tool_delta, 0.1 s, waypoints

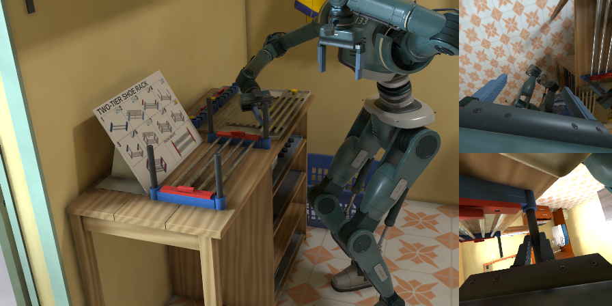R 88 683 1734, 28 48 -83, 95 0 32, 18. L 285 432 1444, 1 100 0, -70 0 72, 110. Base. Camera 784, -2 42 91, 100 5 0

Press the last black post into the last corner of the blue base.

R497500499500503500492 L501501500 B500500500
